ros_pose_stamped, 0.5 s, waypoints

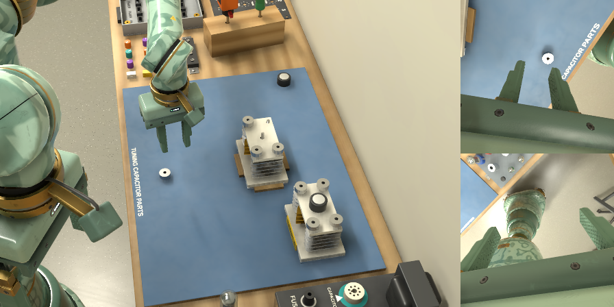R 385 -221 1308, -1 0 -100, 0 -100 0, 110. L 304 277 972, 0 0 -100, -79 -61 0, 34. Base. Camera 663 -512 1864, -20 65 -73, 95 30 0
right_pose: {position: {x: 0.3847, y: -0.2207, z: 1.3080}, orientation: {x: -1.000, y: 0.000, z: 0.003, w: 0.000}}
right_gripper: {position: 0.1100}
left_pose: {position: {x: 0.3036, y: 0.2774, z: 0.9725}, orientation: {x: 0.896, y: -0.443, z: 0.002, w: 0.001}}
left_gripper: {position: 0.0341}
base: {forward: 0.0000, left: 0.0000, turn_left: 0.000}

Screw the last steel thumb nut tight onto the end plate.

right_pose: {position: {x: 0.3851, y: -0.2206, z: 1.3079}, orientation: {x: -1.000, y: 0.000, z: 0.002, w: 0.000}}
left_pose: {position: {x: 0.2777, y: 0.2696, z: 0.9103}, orientation: {x: 0.974, y: -0.226, z: 0.001, w: -0.001}}
base: {forward: 0.0000, left: 0.0001, turn_left: 0.000}
